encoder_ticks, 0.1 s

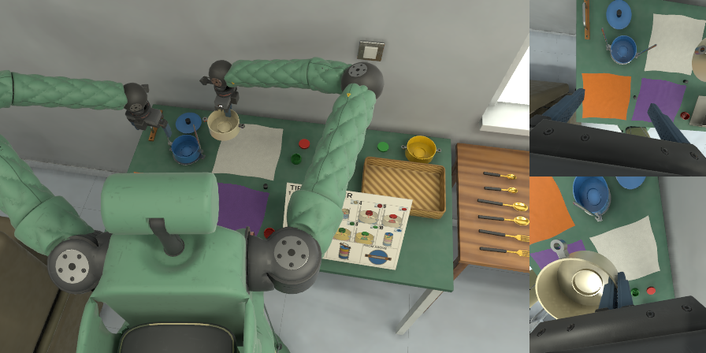R joints 96 25 -112 95 -87 70 -6, 792 -17 287, 0 0 -100, 97 -26 0, 3. L joints -58 135 40 122 89 -53 53, 674 235 348, 13 -4 -99, -28 -96 0, 110. Torso joints 885. Base. Camera -306 -233 1672, 51 5 -86, 2 -100 -5
3135,2338,777,3135,1058,2846,1976,3,1394,3580,2509,3440,3065,1450,2654,110,885,0,0,2048

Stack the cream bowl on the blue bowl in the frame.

3131,2278,781,3079,1072,2841,1991,0,1394,3580,2509,3441,3065,1450,2655,110,884,0,0,2048
